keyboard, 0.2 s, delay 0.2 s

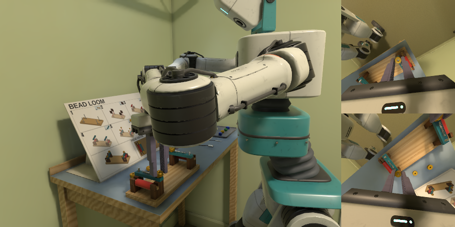R -5 268 784, 0 100 0, -97 0 -23, 24. L -43 269 584, 0 100 1, -82 0 -58, 24. Base. Camera 358, -1 18 98, 100 4 0

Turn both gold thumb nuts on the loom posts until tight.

R> e24 x7 L> e24 x8
